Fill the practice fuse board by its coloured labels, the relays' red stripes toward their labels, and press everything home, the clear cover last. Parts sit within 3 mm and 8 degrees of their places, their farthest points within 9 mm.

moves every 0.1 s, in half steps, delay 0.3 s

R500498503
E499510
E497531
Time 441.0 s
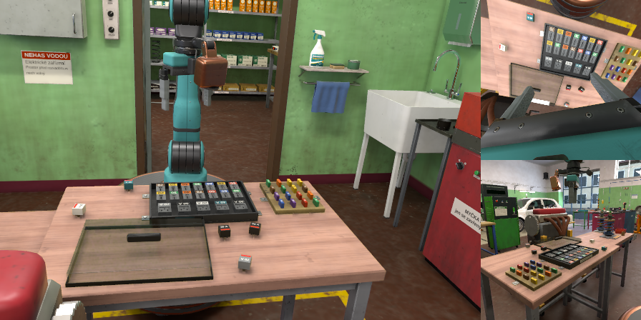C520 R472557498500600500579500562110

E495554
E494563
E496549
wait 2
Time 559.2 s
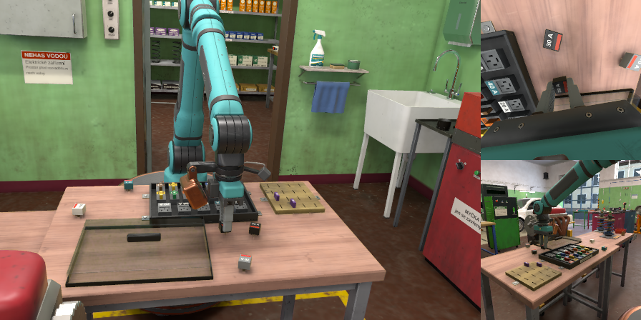C520 R501621466500600500533500405024

R511486538500394500500
R511488539500390500500
R512488539500390500500
R511488538500390500500
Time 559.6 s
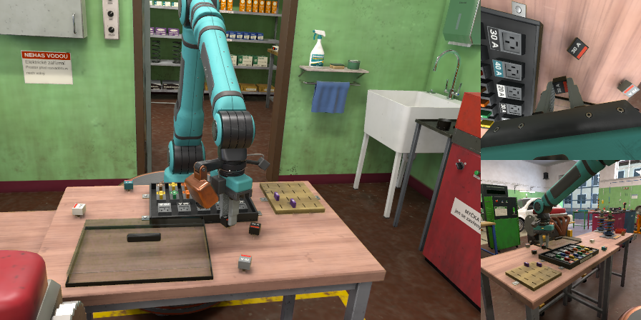C520 R503619470500600500571500430024

R512488538500388500500
R512490538500388500500
R512488539500388498500
R512488539500388498500
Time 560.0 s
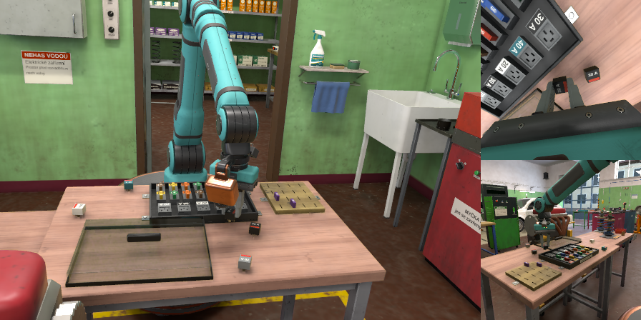C520 R505618476500600500599500483024

R512488538500388500500
R511490539500388500500
R511490537498388499500
R509490536500388500500
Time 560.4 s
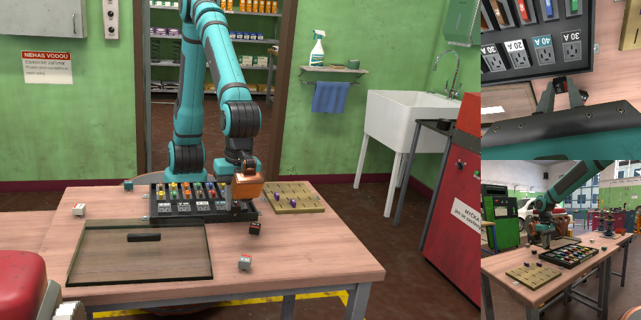C520 R506617482500600500590500543024

R508492533500390500500
R509492532500392500500
R509492529500402500500
R510492526500414500500
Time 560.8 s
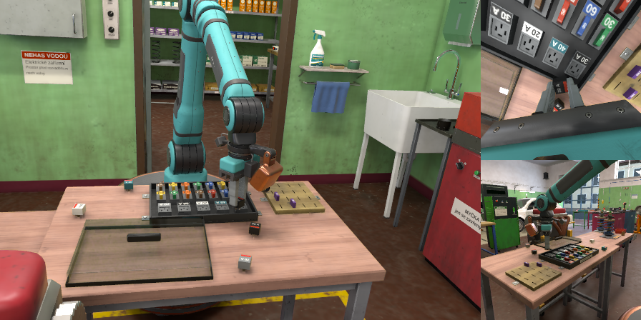C520 R508616488500600500548500588024

R508496525500434500500
R507498524500452500500
R505508518500472500500
R504514513
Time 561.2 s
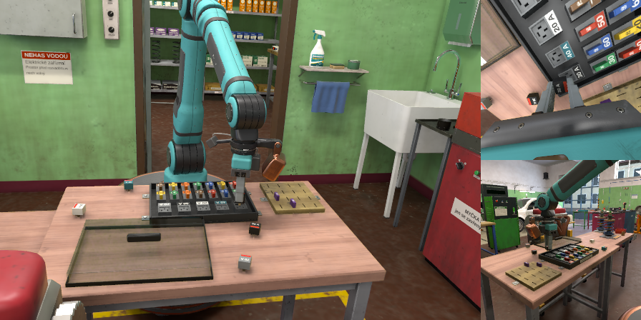C520 R509615492500600500497500600024

R503514509500494500500
hold
R499502504
hold
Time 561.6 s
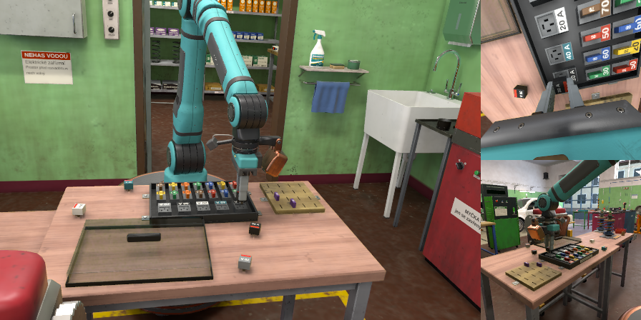C520 R510616494500600500481500598024

hold
hold
R498504502
R498510502
R498514502
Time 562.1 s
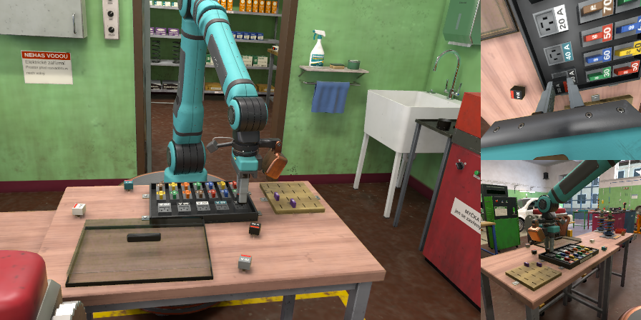C520 R510617495500600500480500598024

R498516502500498502500
R500516502
R500518502
R500520502500500500500
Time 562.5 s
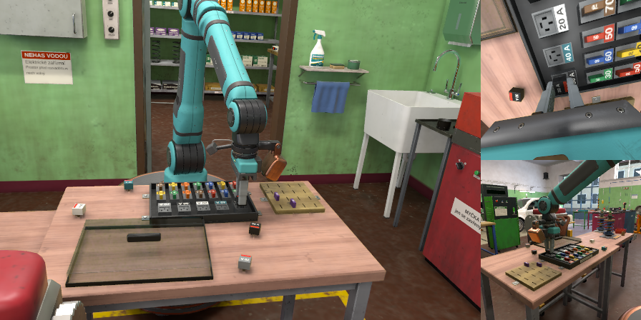C520 R510619495500600500480500598024

R500524502
R500526502
R500524502
R500510502
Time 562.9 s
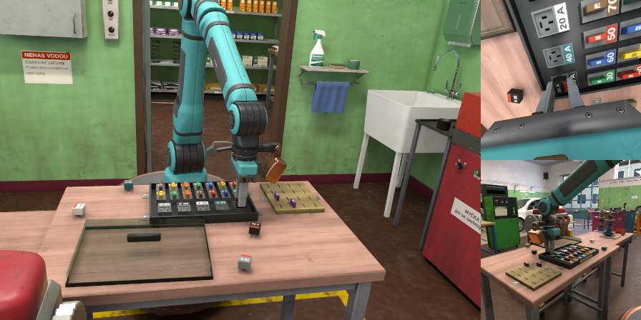C520 R510621495499600499479501598024

R500500502
R500496502
hold
hold
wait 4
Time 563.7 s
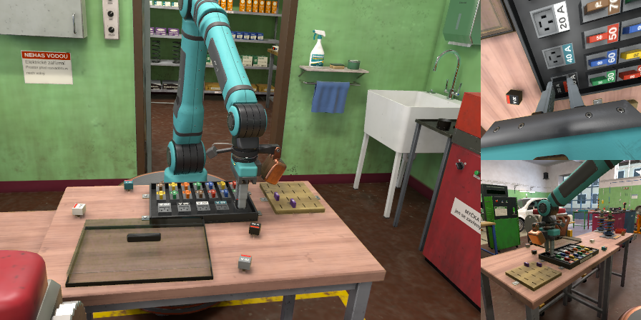C520 R510621495499600500479500598024

hold
hold
R500494502500500500515
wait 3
R498490502
R495472503
R476460509
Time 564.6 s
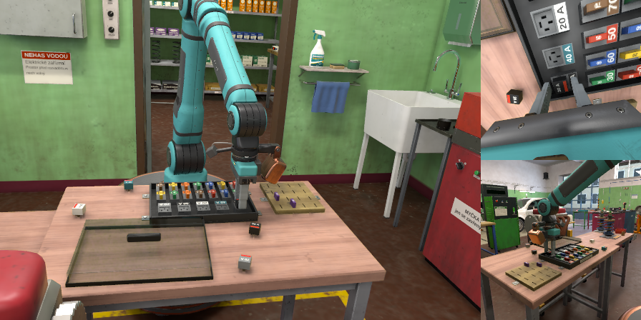C520 R510621495499600500479500598039

R441458520
R406466531500500500517
R383478541
R372486543
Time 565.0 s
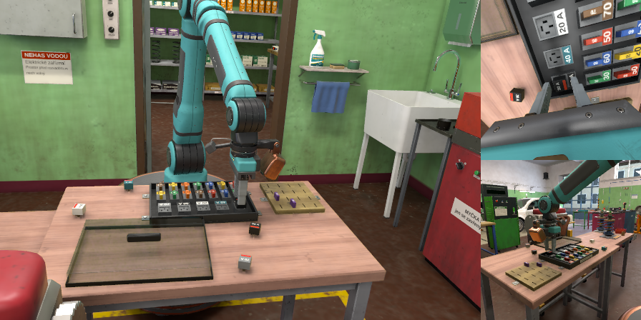C520 R507616496499600500479500598039

R368494546500498500500
R366496545
R366498545
R367498545
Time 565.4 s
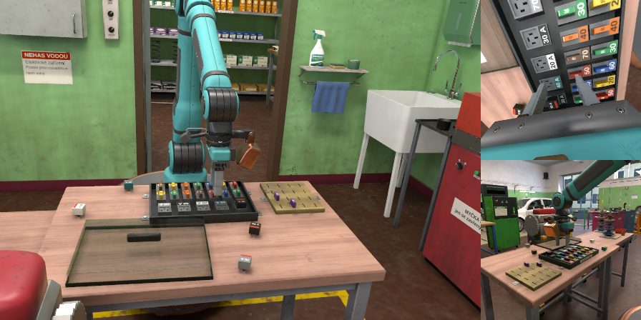C520 R488614502500600500479500598056

R367498545500498502500
R367498546
R367498546
R367498546
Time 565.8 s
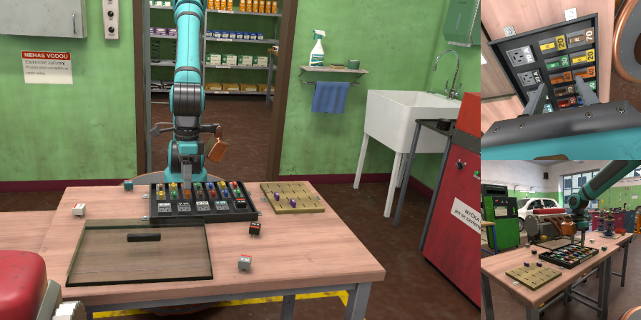C520 R467614509501600500478500598056

R367498545
R373500543500498502500
R384504539
R408508532
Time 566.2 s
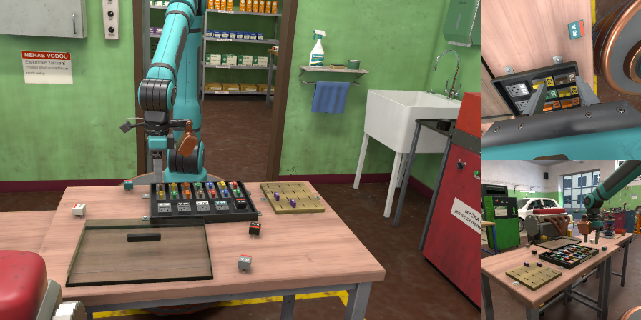C520 R445613515501600500478500597056

R440518521
R468520513
hold
R495506503500500500500
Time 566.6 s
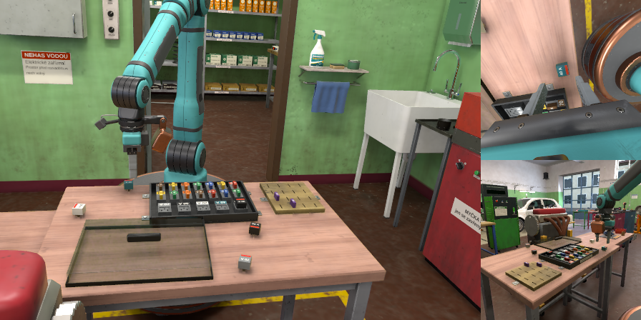C520 R430615521501600499477501597056

hold
R500498502
hold
R500498502500500500484
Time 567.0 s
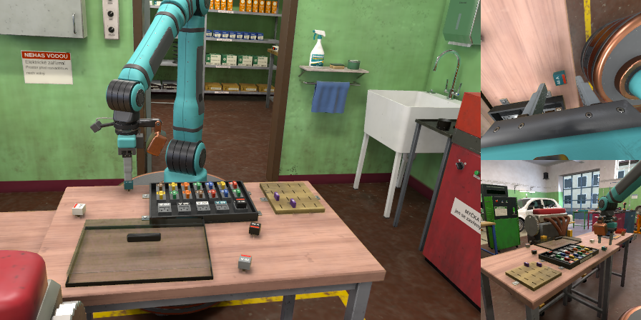C520 R428617521500600500477500597056

R500508502
R500518500
R500528500
R500532500
R500528502
